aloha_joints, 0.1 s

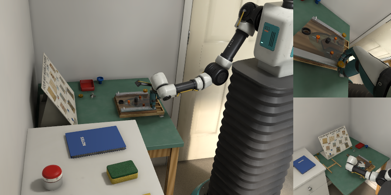R joints 22 2 65 -32 -104 114, 428 -352 61, 0 0 -100, -47 -88 0, 18, tips 14 31 124, 24 64 125, 7 64 125, -10 43 56, -22 42 51. Torso joints 453. Base. Camera 1251 977 978, -44 -75 -49, -88 48 6
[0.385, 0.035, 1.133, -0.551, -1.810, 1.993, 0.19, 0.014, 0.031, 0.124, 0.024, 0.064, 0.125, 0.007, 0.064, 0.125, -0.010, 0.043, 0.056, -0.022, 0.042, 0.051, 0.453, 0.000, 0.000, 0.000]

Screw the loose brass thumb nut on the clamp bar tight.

[0.389, 0.037, 1.131, -0.549, -1.812, 1.994, 0.03, 0.021, 0.050, 0.118, 0.021, 0.053, 0.122, 0.006, 0.055, 0.122, -0.010, 0.043, 0.056, -0.021, 0.041, 0.051, 0.453, 0.000, 0.000, 0.000]
